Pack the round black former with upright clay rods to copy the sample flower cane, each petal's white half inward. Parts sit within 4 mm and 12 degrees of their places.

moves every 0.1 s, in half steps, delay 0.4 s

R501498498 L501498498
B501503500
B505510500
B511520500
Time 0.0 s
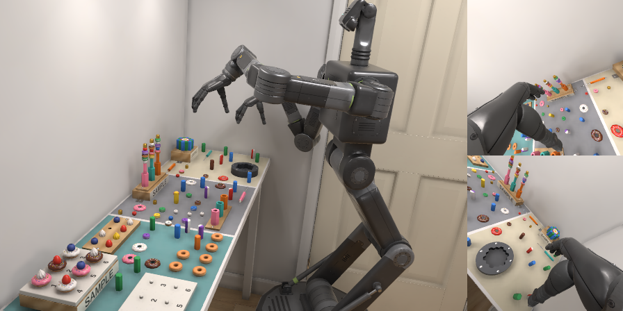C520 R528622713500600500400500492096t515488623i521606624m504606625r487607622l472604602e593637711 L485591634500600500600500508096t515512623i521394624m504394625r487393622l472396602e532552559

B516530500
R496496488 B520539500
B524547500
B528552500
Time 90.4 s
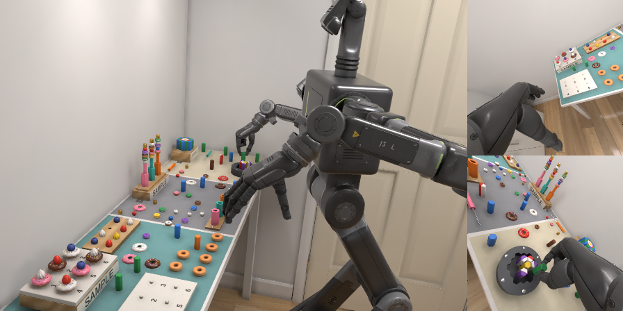C520 R522653693499600499404499470003t515534624i515561625m507545563r490543556l478541551e610605665 L518595437500600500600500508096t515512623i521394624m504394625r487393622l472396602e617562422

R499522502
R499520502
R498516499
R498508499
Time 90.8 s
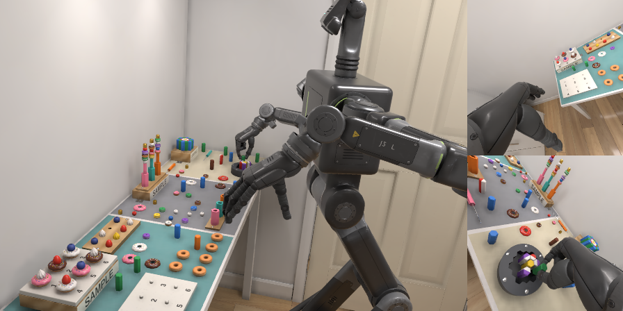C520 R522658693499600499404499470003t515534624i515561625m507545563r490543556l478541551e609607664 L518595437500600500600500508096t515512623i521394624m504394625r487393622l472396602e617562422

hold
hold
Rt501504499i501496499
Rt501500500i500499500
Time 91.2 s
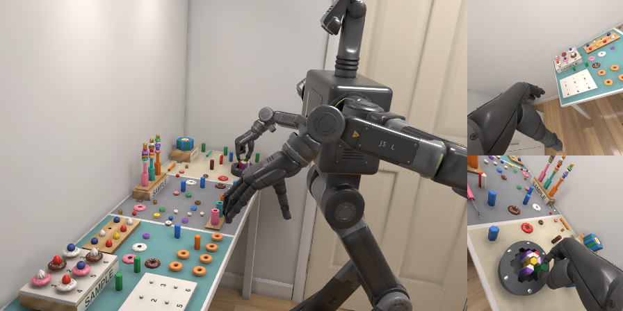C520 R522661693499600499405499470003t515534624i515561625m507545563r490543556l478541551e608608663 L518595437500600500600500508096t515512623i521394624m504394625r487393622l472396602e617562422

Rt500499500i500501500
Rt500498500i500502500
Rt500498500i500502500
Rt500497500i500503500
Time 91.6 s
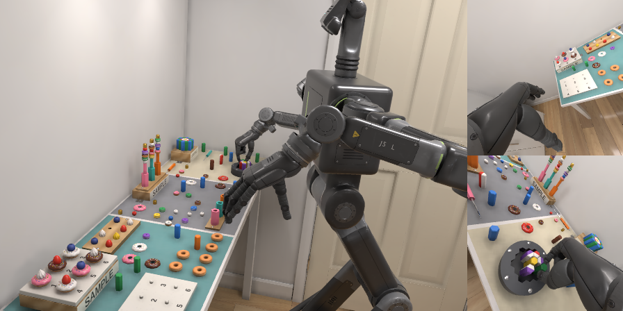C520 R522661693499600499404499470004t515534625i516561625m507545563r490543556l478541551e609609663 L518595437500600500600500508096t515512623i521394624m504394625r487393622l472396602e617562422

Rt500496500m500500502r500499502l500499502
Rt500497500m500499505r500499504l500499503
Rm500500506
Rm500500503r500499506l501499505
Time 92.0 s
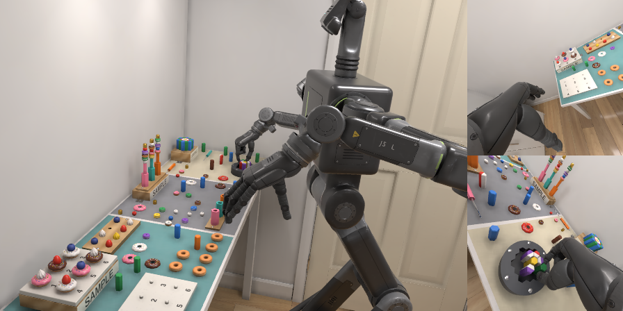C520 R522661693499600499404499470008t515532625i516563626m507545563r490543556l478541551e609609663 L518595437500600500600500508096t515512623i521394624m504394625r487393622l472396602e617562422

R497494501m500498504
R497484501m499498504r500500504l500500503
R497466501r500500502l500500502
R494446501m500500502r500500502
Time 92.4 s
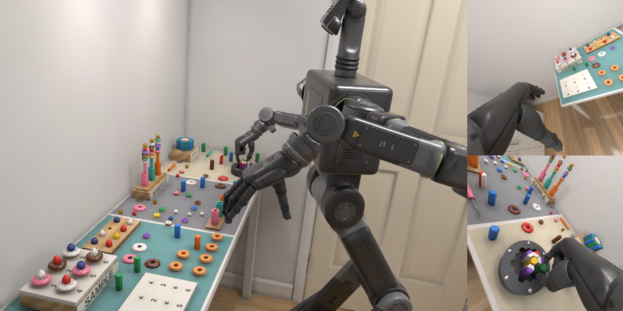C520 R522661693499600499404499470012t515528625i516566626m507544568r490541560l478540554e609609663 L518595437500600500600500508096t515512623i521394624m504394625r487393622l472396602e617562422

R485444512502506497500m500501502
R473458528507514497500l500500501
R456476548510522495500
R439490565517530492500m500501501
